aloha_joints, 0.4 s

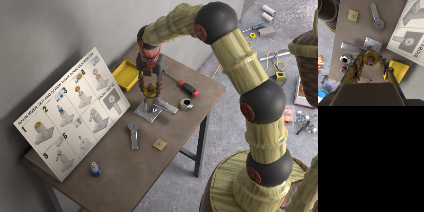R joints 38 21 28 91 1 40 -131, 490 -354 131, 0 0 -100, 100 5 0, 49. Torso joints 267. Base. Camera 171 661 1493, 16 -56 -81, -96 -27 0
[0.662, 0.366, 0.493, 1.583, 0.010, 0.695, -2.293, 0.37, 0.267, 0.000, 0.000, 0.000]

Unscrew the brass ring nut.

[0.661, 0.381, 0.462, 1.606, 0.004, 0.683, -2.515, 0.49, 0.267, 0.000, 0.000, 0.000]
